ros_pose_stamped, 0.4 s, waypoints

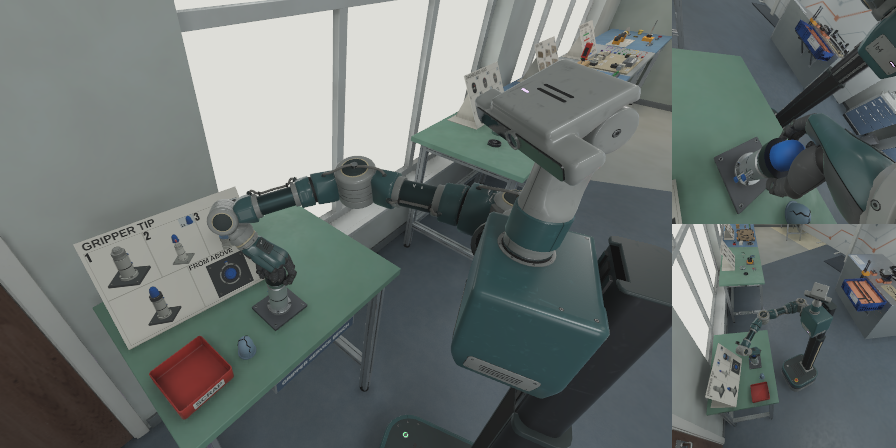R 560 -45 138, 0 1 -100, -97 -23 0, 53, tips 15 8 125, 24 77 126, 6 75 125, -10 40 66, -21 39 60. Base. Camera 148 474 844, 33 -71 -63, -90 -43 1
pose: {position: {x: 0.5596, y: -0.0445, z: 0.1383}, orientation: {x: -0.784, y: 0.621, z: 0.002, w: 0.002}}
gripper: {position: 0.0534}
thumb: {thumb_x: 0.0148, thumb_y: 0.0079, thumb_z: 0.1245}
index: {index_x: 0.0235, index_y: 0.0772, index_z: 0.1256}
middle: {middle_x: 0.0065, middle_y: 0.0753, middle_z: 0.1254}
ring: {ring_x: -0.0100, ring_y: 0.0402, ring_z: 0.0660}
little: {little_x: -0.0215, little_y: 0.0389, little_z: 0.0596}
base: {forward: 0.0000, left: 0.0000, turn_left: 0.000}

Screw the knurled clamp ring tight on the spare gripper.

pose: {position: {x: 0.5637, y: -0.0438, z: 0.1383}, orientation: {x: -0.526, y: 0.851, z: 0.002, w: 0.001}}
gripper: {position: 0.0343}
thumb: {thumb_x: 0.0179, thumb_y: 0.0411, thumb_z: 0.1195}
index: {index_x: 0.0226, index_y: 0.0596, index_z: 0.1225}
middle: {middle_x: 0.0062, middle_y: 0.0595, middle_z: 0.1209}
ring: {ring_x: -0.0099, ring_y: 0.0402, ring_z: 0.0607}
little: {little_x: -0.0206, little_y: 0.0402, little_z: 0.0561}
base: {forward: -0.0001, left: 0.0000, turn_left: 0.000}
